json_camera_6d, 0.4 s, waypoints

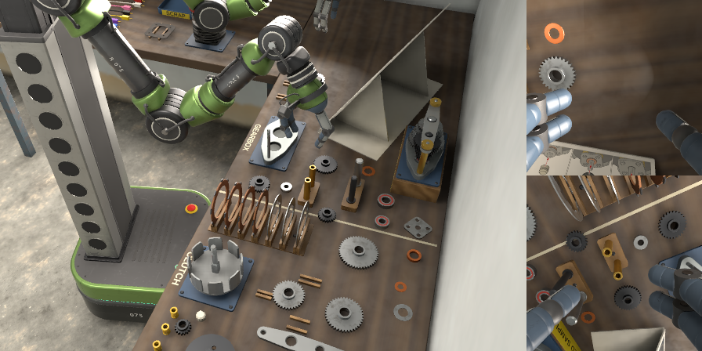R 94 -89 1222, 1 69 72, -80 -42 42, 54, tips 0 -36 145, 12 35 147, -12 35 147. L 197 -475 1675, 1 69 72, 50 -63 60, 67, tips 0 43 145, 12 -42 147, -12 -42 147. Base. Camera 1863, -1 -69 -72
{"right": {"position": [0.094, -0.089, 1.222], "rotation": [-0.600, 0.581, -0.550, -0.800, -0.425, 0.425], "gripper": 0.054, "thumb": [0.000, -0.036, 0.145], "index": [0.012, 0.035, 0.147], "middle": [-0.012, 0.035, 0.147]}, "left": {"position": [0.197, -0.475, 1.675], "rotation": [-0.866, -0.351, 0.356, 0.500, -0.628, 0.597], "gripper": 0.067, "thumb": [0.000, 0.043, 0.145], "index": [0.012, -0.042, 0.147], "middle": [-0.012, -0.042, 0.147]}, "base": [0.000, 0.000, 0.000]}

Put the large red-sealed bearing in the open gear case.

{"right": {"position": [0.094, -0.086, 1.221], "rotation": [-0.601, 0.581, -0.549, -0.799, -0.427, 0.422], "gripper": 0.054, "thumb": [0.000, -0.036, 0.145], "index": [0.012, 0.035, 0.147], "middle": [-0.012, 0.035, 0.147]}, "left": {"position": [0.199, -0.473, 1.675], "rotation": [-0.867, -0.352, 0.353, 0.498, -0.629, 0.597], "gripper": 0.067, "thumb": [0.000, 0.043, 0.145], "index": [0.012, -0.042, 0.147], "middle": [-0.012, -0.042, 0.147]}, "base": [0.014, -0.008, 0.005]}
